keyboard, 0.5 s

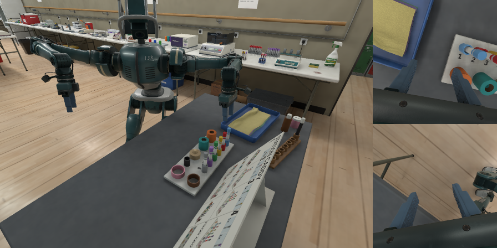R -535 420 779, -1 98 -18, -26 17 95, 60. L 213 467 797, 10 99 -8, -56 -1 -83, 61. Base. Camera 1333, 1 55 84, 100 -1 0

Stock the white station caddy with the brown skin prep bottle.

L> d87 r4 w28 k1 q1 l3
